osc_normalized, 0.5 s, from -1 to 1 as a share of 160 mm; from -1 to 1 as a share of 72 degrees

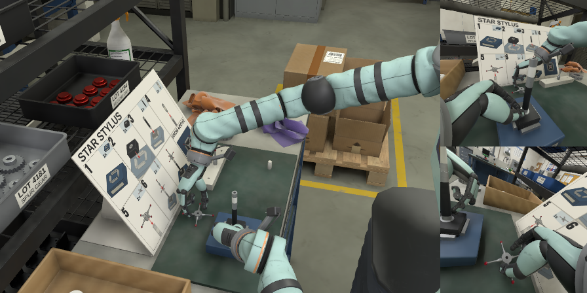R 567 -63 894, -28 20 -94, 57 82 0, 19, tips 13 17 104, 13 61 105, 5 36 63. L 455 6 928, 1 -75 -67, -100 -1 0, 0, tips 15 -32 105, 14 -46 105, 5 -37 61. Base. Camera 284 649 1649, 24 -77 -59, -96 -28 -2

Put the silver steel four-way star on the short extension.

[-0.008, 0.007, -0.048, 0.000, 0.000, 0.000, 0.63, 0.002, 0.020, -0.002, 0.000, -0.019, 0.000, 0.000, 0.000, 0.000, 0.000, 0.000, 0.000, 0.000, 0.000, 0.000, 1.00, 0.000, 0.000, 0.000, 0.000, 0.000, 0.000, 0.000, 0.000, 0.000, 0.000, 0.000, 0.000]
